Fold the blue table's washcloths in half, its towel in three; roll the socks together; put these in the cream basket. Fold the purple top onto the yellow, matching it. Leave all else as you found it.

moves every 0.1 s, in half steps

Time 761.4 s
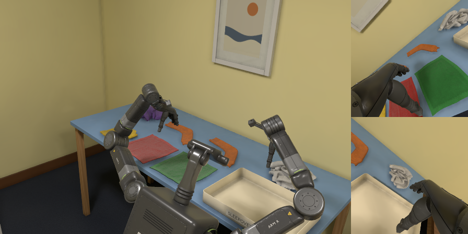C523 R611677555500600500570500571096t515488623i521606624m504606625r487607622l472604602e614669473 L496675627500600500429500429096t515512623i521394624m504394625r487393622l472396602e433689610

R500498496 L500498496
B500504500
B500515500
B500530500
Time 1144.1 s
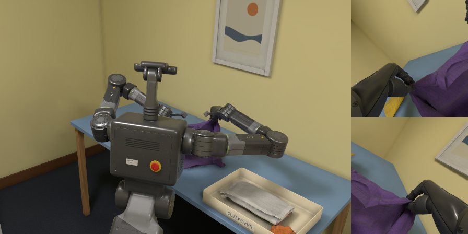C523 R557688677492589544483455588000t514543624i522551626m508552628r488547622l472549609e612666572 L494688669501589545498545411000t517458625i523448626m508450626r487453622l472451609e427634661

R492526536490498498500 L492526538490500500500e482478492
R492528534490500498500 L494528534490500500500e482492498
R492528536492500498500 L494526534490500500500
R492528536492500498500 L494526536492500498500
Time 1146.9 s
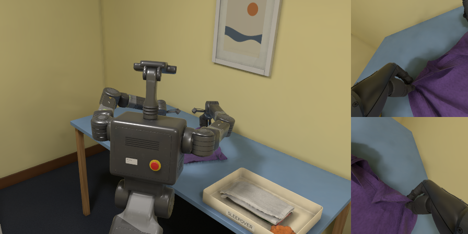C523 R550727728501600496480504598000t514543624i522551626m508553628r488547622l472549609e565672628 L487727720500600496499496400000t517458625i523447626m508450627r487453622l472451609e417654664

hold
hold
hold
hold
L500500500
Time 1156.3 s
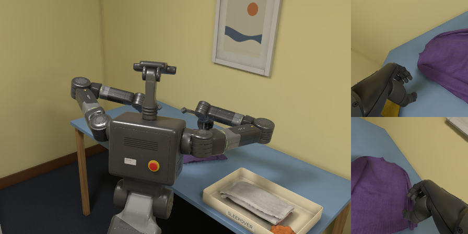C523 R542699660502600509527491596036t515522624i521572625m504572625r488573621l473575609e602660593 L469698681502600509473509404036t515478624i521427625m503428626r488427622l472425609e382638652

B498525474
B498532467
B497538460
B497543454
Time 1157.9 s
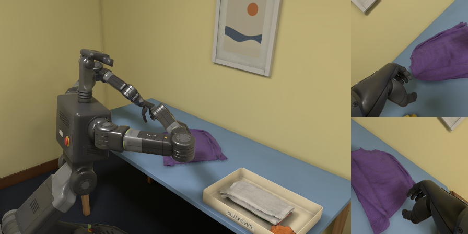C523 R508699638507600505584491554036t515522624i521572625m504572625r488573621l473575609e513660547 L468699702507600505416509446036t515478624i521427625m503428626r488427622l472425609e384638735

B497562435
B497557439
B497553444
B497549449
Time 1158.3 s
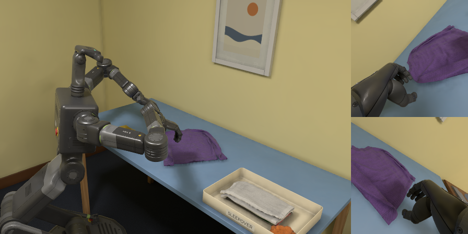C523 R498699637508600504592491538036t515522624i521572625m504572625r488573621l473575609e485660547 L470698707508600504408509463036t515478624i521427625m503428626r488427622l472425609e394638755

B497543455
B498536461
B498530467
B498523475
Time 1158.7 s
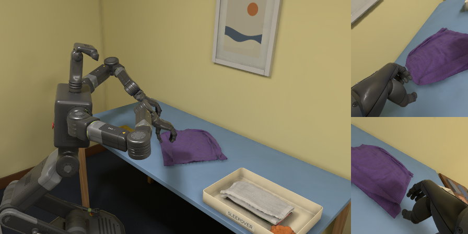C523 R493699637509600503596491527036t515522624i521572625m504572625r488573621l473575609e468660549 L472699709509600502404509473036t515478624i521427625m503428626r488427622l472425609e403638767

B498516483
L498496496500500500500 B499509491
hold
hold
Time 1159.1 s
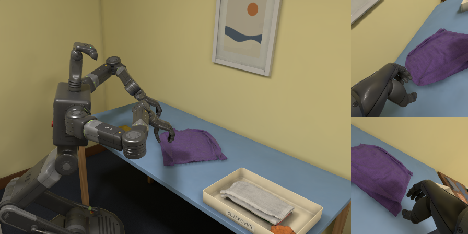C523 R491699637509600503596491525036t515522624i521572625m504572625r488573621l473575609e463660550 L473698710508600502403509475036t515478624i521427625m503428626r488427622l472425609e405638770

hold
L498498500
hold
hold
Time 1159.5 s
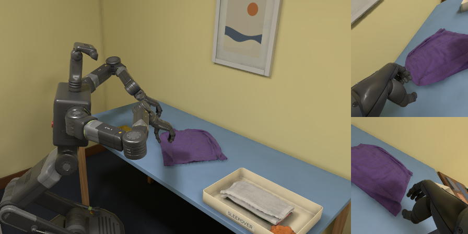C523 R491699637509600503596491525036t515522624i521572625m504572625r488573621l473575609e463660550 L473698710508600502403509475036t515478624i521427625m503428626r488427622l472425609e405638770

hold
hold
R506522506500502496500 L518522496500502496500
R512546514502504494500 L536546492502504492500
R514562518502506492500 L542562492502506492500
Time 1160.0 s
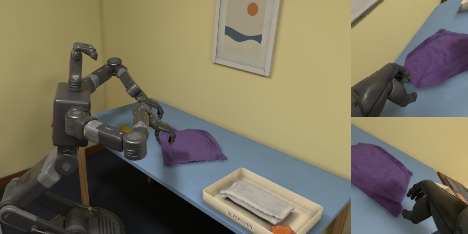C523 R492703638511599503597489524036t515522624i521572625m504572625r488573621l473575609e463663551 L476703709511599503403511477036t515478624i521427625m503428626r488427622l472425609e408641770

R512562516502506490500 L536562492502506492500
R506564510502506490500 L522564496502506492500e524538490
R500566504502504492500 L510566496502504492500e520538492
R498570500 L502568498500502494500e514540496
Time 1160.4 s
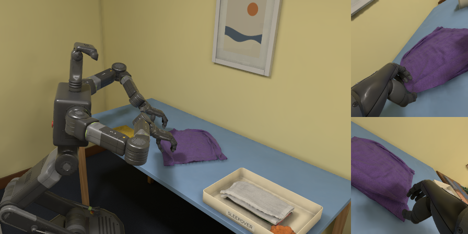C523 R495716641516599504597483520036t515522624i521572625m504572625r488573621l473575609e464671554 L482716708516599504403516481036t515478624i521427625m503428626r488427622l472425609e413648768

R500564500 L500566498e514540494
R500544500 L498544500
R498518500 L498516500
hold
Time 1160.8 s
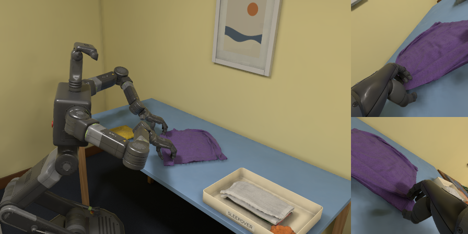C523 R495726641517598504597483519036t515522624i521572625m504572625r488573621l473575609e463676554 L482725708517599503403517481036t515478624i521427625m503428626r488427622l472425609e415654767

hold
L498498500
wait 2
R500498498 L500498500
R502498498
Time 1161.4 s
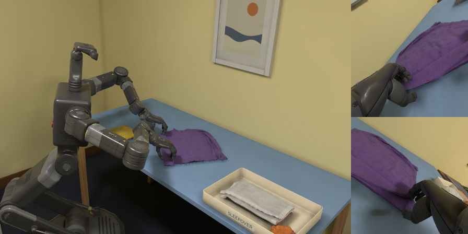C523 R495726640517598504597483520036t515522624i521572625m504572625r488573621l473575609e463676554 L482726708517599503403517481036t515478624i521427625m503428626r488427622l472425609e415654767

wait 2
R498498500
hold
R498502500 L500502500
R498508502 L500508500
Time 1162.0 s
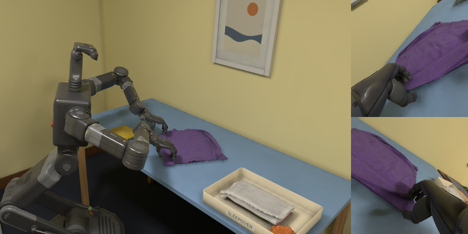C523 R495726640517598504597483519036t515522624i521572625m504572625r488573621l473575609e463676554 L483726708517599503403517481036t515478624i521427625m503428626r488427622l472425609e415654767

R500514502498502500500 L500514502
R500516502 L500516502
R500512502e504498504 L500514500
Re502496502 L500506500
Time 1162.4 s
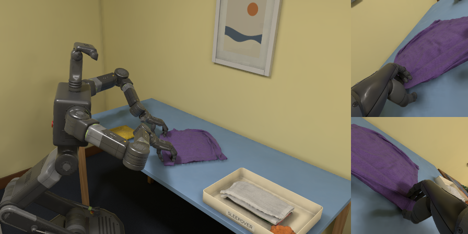C523 R496729641517599503597483519036t515522624i521572625m504572625r488573621l473575609e464677555 L483729708517599503403517481036t515478624i521427625m503428625r488427622l472425609e415656767

hold
hold
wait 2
R498500500 L498500500
R498502500 L498502500
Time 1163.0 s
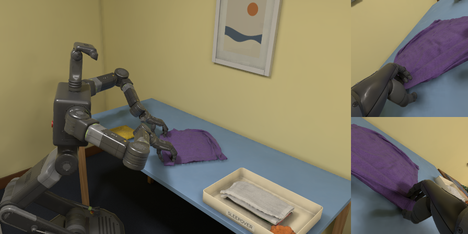C523 R495729641517598503597483519036t515522624i521572625m504572625r488573621l473575609e464677556 L483729708517599503403517481036t515478624i521427625m503428625r488427622l472425609e415656767

R500504500 L500504500
R500506498 L500504500
L500506500
Rt501499500
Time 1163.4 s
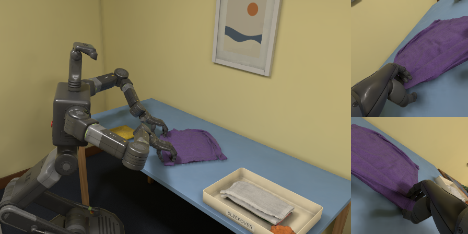C523 R495729641517598503597483519035t515522624i521572625m504572625r488573621l473575609e464677556 L483730708517598503403517481036t515479624i521427625m503428625r488427622l472425609e415656767

R500504500
Lt501501501
L500504500
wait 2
Rt501504500i500496500m500495500r500495500l500495500 Lt501495500i500504500m501505500r500505500l500506500
R502504500 L502504500
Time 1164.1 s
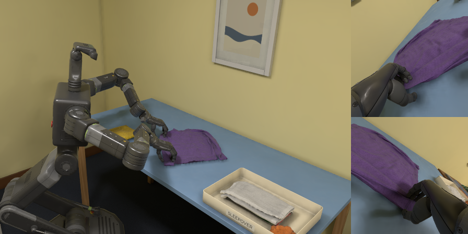C523 R495730641517599503597483519033t515522624i521570625m504570625r488571621l473572609e464677556 L483729708517599503403517481033t515478625i521429625m504430625r488429622l472428609e415656767

R504504500i500496500m500495500l500495500 L504504500t500494500i500504500m500505500r500505500l500506500
R506502500t500503500i500496500m500495500r500495500l500495500 L506504502t500494500i500504500m500505500r500505500l500505500
R506502500t500503500i500496500m500495500l500495500 L504502500t500495500i500504500m500505500r500505500l500505500
R506502500t500503500i500496500m500495500r500495500l500495500 L504502500t500495500i500504500m500505500r500506500l500505500
